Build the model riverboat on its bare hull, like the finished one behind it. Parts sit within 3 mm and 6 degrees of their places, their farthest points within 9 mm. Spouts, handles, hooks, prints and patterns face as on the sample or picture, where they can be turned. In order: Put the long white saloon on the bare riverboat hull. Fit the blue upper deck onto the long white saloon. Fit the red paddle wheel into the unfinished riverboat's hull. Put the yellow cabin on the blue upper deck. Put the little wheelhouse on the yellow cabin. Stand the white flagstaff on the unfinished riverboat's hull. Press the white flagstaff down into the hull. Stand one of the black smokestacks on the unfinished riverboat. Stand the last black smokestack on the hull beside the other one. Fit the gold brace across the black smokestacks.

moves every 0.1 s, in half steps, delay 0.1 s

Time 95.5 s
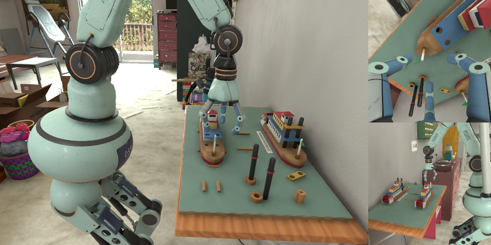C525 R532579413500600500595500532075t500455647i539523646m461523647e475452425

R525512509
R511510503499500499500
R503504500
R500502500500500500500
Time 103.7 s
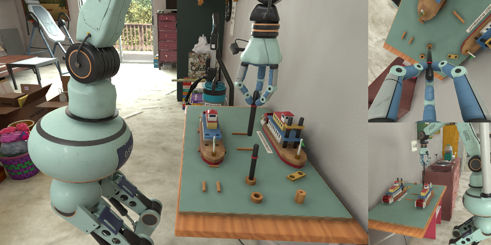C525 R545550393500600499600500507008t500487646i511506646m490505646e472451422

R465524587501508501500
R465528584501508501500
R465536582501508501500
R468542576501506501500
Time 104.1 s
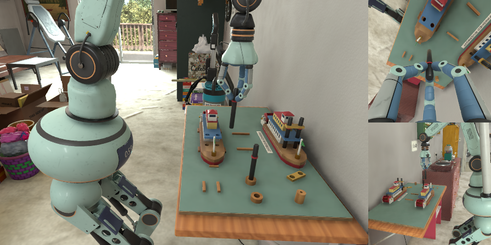C525 R537555412499600499600501500008t500487646i511506646m490505646e465448428

R475542560501504501500t500511495i485491491
R482540545
R490530524
R496520510
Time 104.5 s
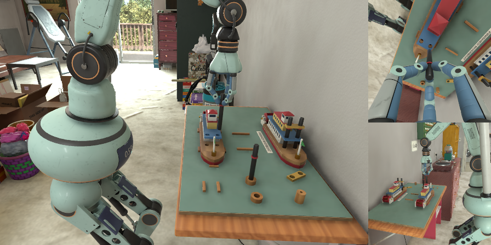C525 R532564426499600499600501497008t500487646i511506646m490505646e465447430

R499510501
hold
R500500500
hold
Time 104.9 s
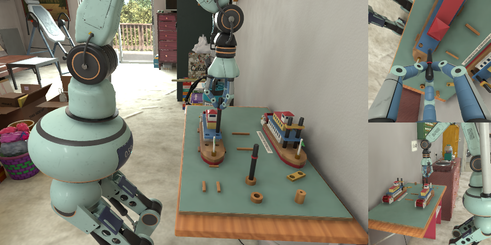C525 R531567427499600499600501497008t500487646i511506646m490505646e467448430

hold
R501502499
R503506500500502497500
R503510500
R500512500
R500512500
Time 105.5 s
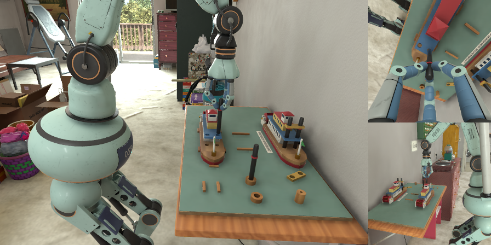C525 R531568427500600499600500496008t500487646i511506646m490505646e467448430

R500510500
R500510500
R500510500
R500512500
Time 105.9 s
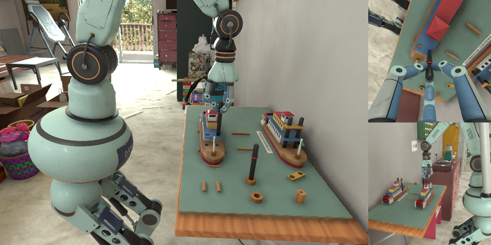C525 R531571427500600499600500496008t500487646i511506646m490505646e469449430

R499512499
R499510499
R500510500
R500510500
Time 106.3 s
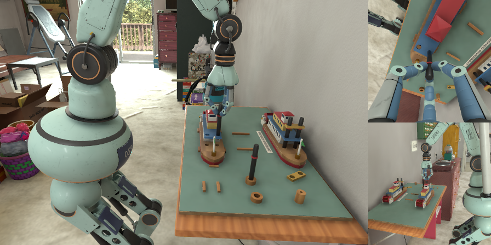C525 R531573427500600499600500496008t500487646i511506646m490505646e470450430

R500510500
R500510500
R500512500
R500512500
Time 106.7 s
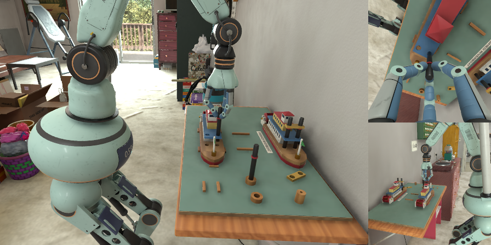C525 R531576427500600499600500496008t500487646i511506646m490505646e472450430

R500510500
R500510500
R500510500
R500510500
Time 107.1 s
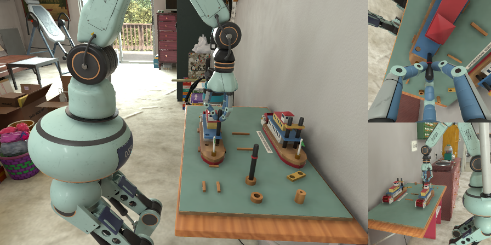C525 R531578427500600499600500496008t500487646i511506646m490505646e474451430

R500510500
R500508500
hold
R500502500
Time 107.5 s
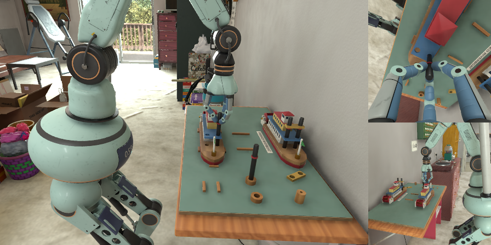C525 R531580427500600499600500496008t500487646i511506646m490505646e475452430

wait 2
R500506500
R500510500
R500514500
R500518500
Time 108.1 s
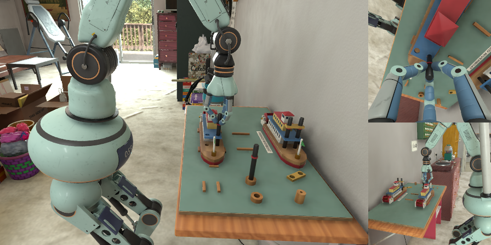C525 R531581427500600499600500496008t500487646i511506646m490505646e476452430

R500520500
R500520500
R499524499
R499526499
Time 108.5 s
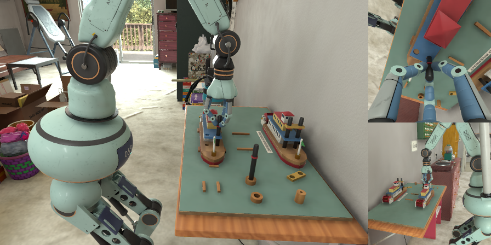C525 R532583427500600499600500496007t500487646i511506646m491505646e478453430

R500526500499500501500
hold
hold
hold
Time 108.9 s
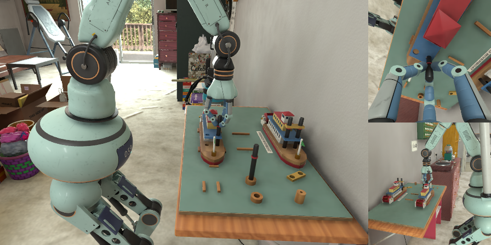C525 R532583427501600499600499496007t500487646i511505645m491504645e478453430

R497514500t500506497i492496496m508496496
R497506500t500501500i499500500m501500500
R499506499t500498500i501501500m498501500
Rt500496500i503502500m497502500
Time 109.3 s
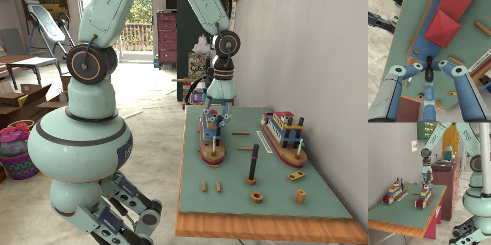C525 R532583427500600499600500496009t500486646i511506645m490505645e478453430

R500504500t500494500i505503500m494504500
Rt500494500i506504501m493505501
Rt500497500m495503501
Ri502502501
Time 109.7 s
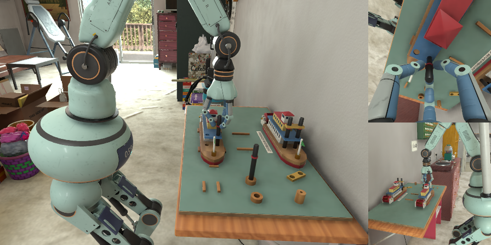C525 R531584427500600499600500496021t500480646i516509646m485509646e478453430

hold
hold
R500486500t500494500i506503500m493504500
R501470499
R503452492
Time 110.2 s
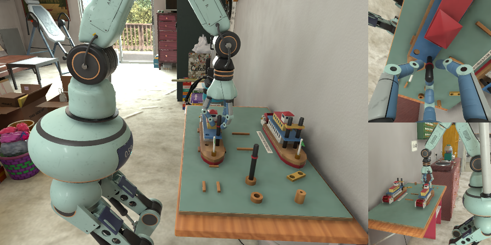C525 R531583427500600499600500496028t500478646i519511646m481511646e477453430

R509444477
R525454448500502500500
R539470417500504500500
R544482402500504500500
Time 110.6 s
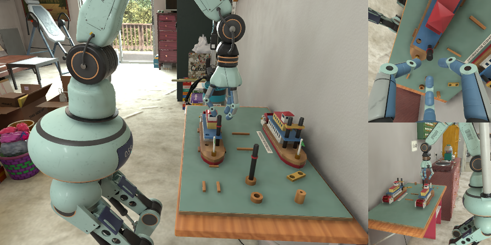C525 R534572421500600499600500495039t500473646i524513646m476514646e472450428

R544490402500504500500
R544496402500506500500
R542502406
R535506418499504499500
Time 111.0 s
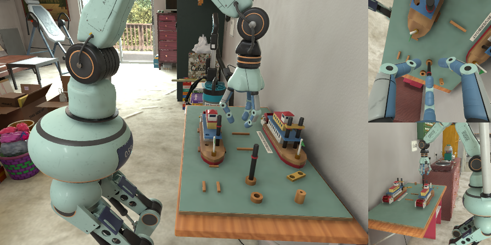C525 R544569400500600500600500492039t500473646i524513646m476514646e479454421

R526510441
R517510463
R507510482
R502506493
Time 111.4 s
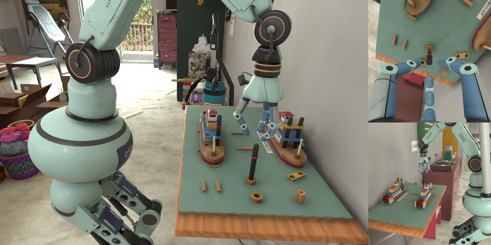C525 R550571386500600500599500490039t500473646i524513646m476514646e485459415

hold
hold
R501514501t500504500i496498500m504498500
R501528501
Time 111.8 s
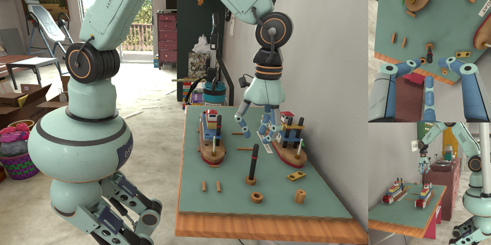C525 R550572385500600499599500490039t500473646i524513646m476514646e485460415

R500540503t500504500i496498500
R499546501t500504500i496498500m504498500
R499546501t500504500i496498500m504498500
R500534500t500504500i496498500m504498500
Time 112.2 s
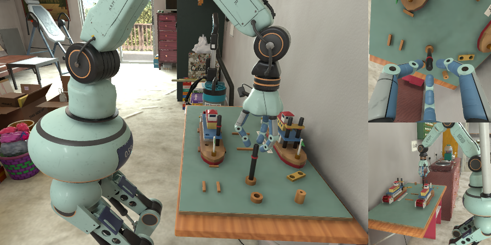C525 R550580385500600499599500490029t500478646i520511647m480512646e489463413

R500522500t500504500i496498500m504498500
R500512500t500504500i496498500m504498500
Rt500504500i496498500m504498500
Rt500504500i496498500m504497500
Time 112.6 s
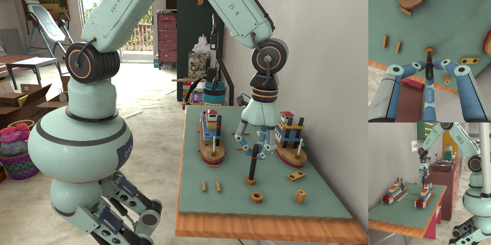C525 R550585385500600499599500490019t500483646i515509647m485509646e492465412

Rt500504500i496497500m504497500
Rt500504500i495497500m504497500
Rt500501499i497498498m503498498
Rt500506496i491495494m509495494
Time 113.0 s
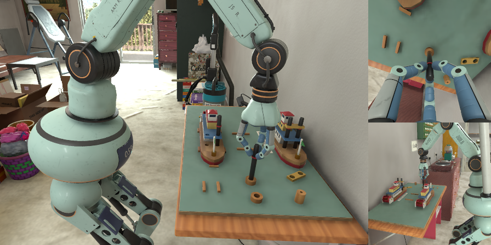C525 R550585385500600499599500490011t500487647i512507647m488507647e492465412

Rt500511493i485492490m515492490
Rt500512493i485491490m516492490
R500498500t500511494m515492491
R500488500t500511495
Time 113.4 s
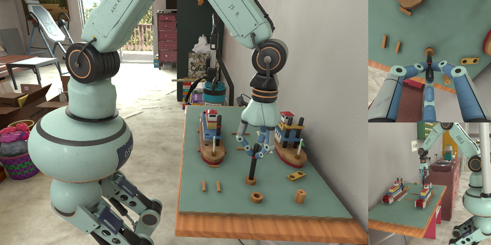C525 R550585385500600499599500490008t500488645i510506646m489506646e492465412

R499474501
R493460510500502500500
R484448524
R471450545501506501500
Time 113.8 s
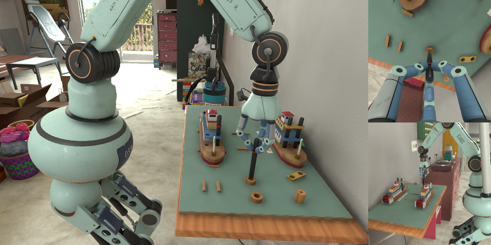C525 R550580386500600499599500489008t500488646i510506646m489506646e489462414

R460456565501510501500
R454466573500510500500
R449472577500512500500
R449478577501512501500
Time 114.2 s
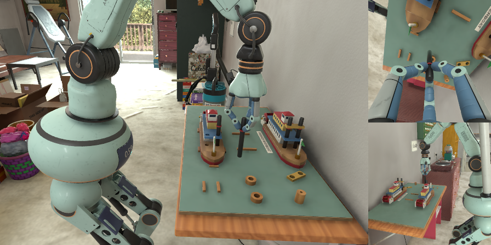C525 R541570399501600499599499483008t500488646i510506646m489506646e478454421

R449484577501512501500
R449488577501512501500
R449490577501510501500
R458496566501506501500
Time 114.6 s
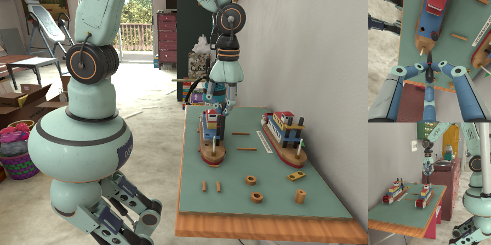C525 R530567416501600499597499474008t500488646i510506646m489506646e465448428

R468502550503504500500
R480508531
R490508515
R497506506
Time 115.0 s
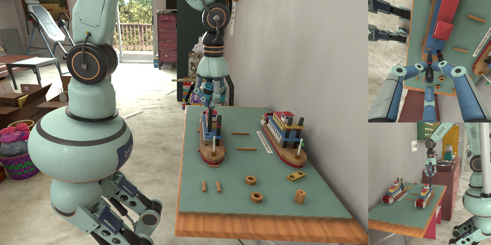C525 R523567427501600500596499471008t500488646i510506646m489506646e459445430

hold
hold
R500500500
hold
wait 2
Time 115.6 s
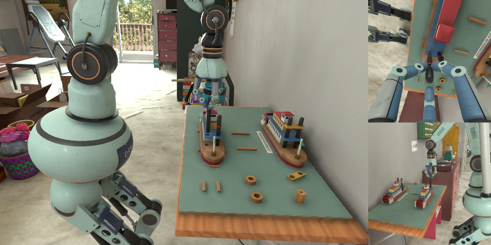C525 R522568428501600500596499471008t500488646i510506646m489506646e459446430

R500504500
R500506500499500501500
R501506499t500511494i487490491m515493491
R501506499
R499508499
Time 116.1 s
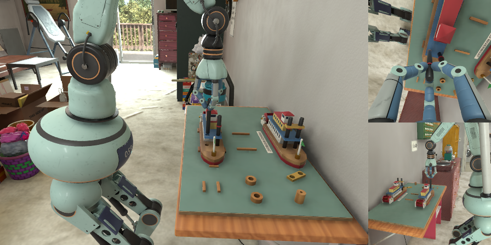C525 R522569428500600500596500471008t500488646i510506646m489506646e460446430

R499510499
R500512500
R500512500
R500510500
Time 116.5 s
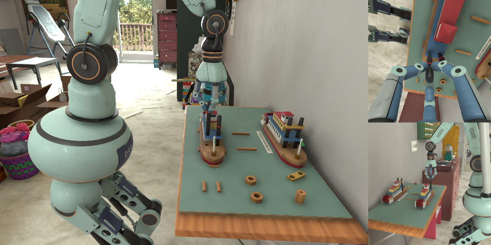C525 R522571428500600500596500471008t500488645i511506646m489506646e462446430

R500510500
R500512500
R500512500
R500510500
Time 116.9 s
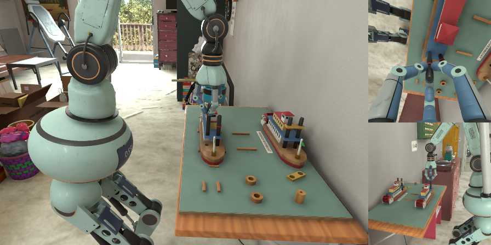C525 R522573428500600500596500471008t500488645i511506646m489506646e464447430

R500510500
R500510500
R500510500
R500512500
